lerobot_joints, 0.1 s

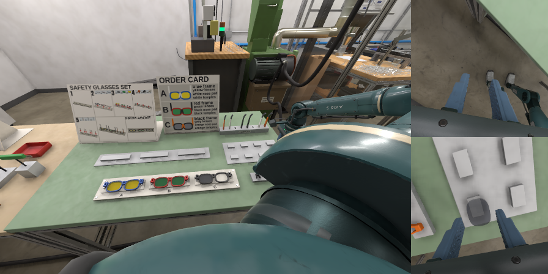R joints 53 112 -88 97 -78 55 -72, 211 -617 52, 2 1 -100, 81 -59 1, 50. L joints 94 62 -100 100 -89 83 -147, 461 324 131, 0 0 -100, -9 -100 0, 32. Torso joints 470. Base. Head -40 42. Camera 94 -53 525, 57 -47 -67, -64 -77 0
{"right_j1.pos": 52.9, "right_j2.pos": 111.8, "right_j3.pos": -88.2, "right_j4.pos": 97.2, "right_j5.pos": -78.2, "right_j6.pos": 55.2, "right_j7.pos": -72.2, "right_grip.pos": 45, "left_j1.pos": 94.0, "left_j2.pos": 61.9, "left_j3.pos": -99.8, "left_j4.pos": 100.2, "left_j5.pos": -89.2, "left_j6.pos": 83.1, "left_j7.pos": -147.0, "left_grip.pos": 29, "t1.pos": 470.2, "forward.pos": 0.0, "left.pos": 0.0, "turn_left.pos": 0.0, "pan.pos": -39.6, "tilt.pos": 42.0}

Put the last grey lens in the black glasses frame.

{"right_j1.pos": 52.4, "right_j2.pos": 110.6, "right_j3.pos": -89.6, "right_j4.pos": 96.7, "right_j5.pos": -78.4, "right_j6.pos": 53.1, "right_j7.pos": -71.4, "right_grip.pos": 45, "left_j1.pos": 94.0, "left_j2.pos": 61.9, "left_j3.pos": -99.8, "left_j4.pos": 100.2, "left_j5.pos": -89.2, "left_j6.pos": 83.2, "left_j7.pos": -147.0, "left_grip.pos": 29, "t1.pos": 470.2, "forward.pos": 0.1, "left.pos": 0.0, "turn_left.pos": 0.0, "pan.pos": -39.6, "tilt.pos": 42.0}
